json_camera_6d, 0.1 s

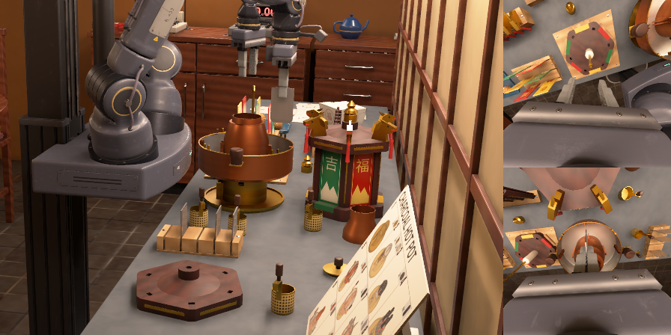R 77 -185 1912, -4 96 28, -16 27 -95, 1. L -11 -274 2216, -3 96 28, -52 23 -82, 44. Base. Camera 651, 4 -96 -28
{"right": {"position": [0.077, -0.185, 1.912], "rotation": [0.986, 0.080, -0.144, -0.160, 0.269, -0.950], "gripper": 0.001}, "left": {"position": [-0.011, -0.274, 2.216], "rotation": [0.851, 0.176, -0.495, -0.524, 0.226, -0.821], "gripper": 0.044}, "base": [0.000, 0.000, 0.000]}

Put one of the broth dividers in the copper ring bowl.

{"right": {"position": [0.077, -0.154, 1.922], "rotation": [0.987, 0.077, -0.142, -0.158, 0.272, -0.949], "gripper": 0.000}, "left": {"position": [-0.011, -0.274, 2.215], "rotation": [0.851, 0.176, -0.495, -0.524, 0.226, -0.821], "gripper": 0.044}, "base": [0.000, 0.000, 0.000]}
